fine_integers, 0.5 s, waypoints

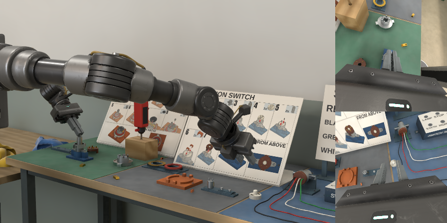R 520 -734 128, 76 2 -65, 3 -100 0, 28. L 544 5 102, 1 -72 -69, -100 -2 0, 3. Base. Camera -707 -1482 491, 75 64 -16, 65 -76 1
51978,-73407,12832,-28384,-466,-13171,2758,54386,511,10200,17683,-17314,7488,296,0,0,0

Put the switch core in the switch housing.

51971,-73382,12858,-28385,-467,-13173,2758,54401,480,8955,17675,-17311,7491,10,0,-1,-4
